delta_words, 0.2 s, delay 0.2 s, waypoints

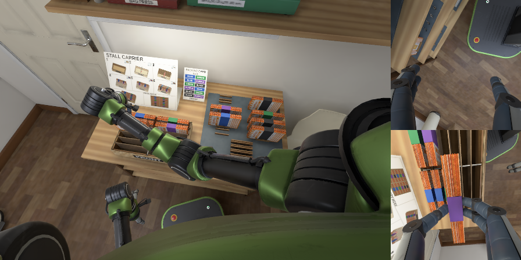R -303 664 406, -2 100 1, -17 0 -99, 20, tips 0 -20 145, 12 18 146, -12 18 146. L -276 918 59, -6 99 16, 35 17 -92, 126, tips 0 75 145, 12 -74 147, -12 -74 147. Base. Head -15 62. Camera 904, 0 88 47, 100 0 0

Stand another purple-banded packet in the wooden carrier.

R left 9 down 30 near 9 tipleft 3 close 14t500510497i500493498m500492497 L right 0 tipaway 0 B500500500 E501500
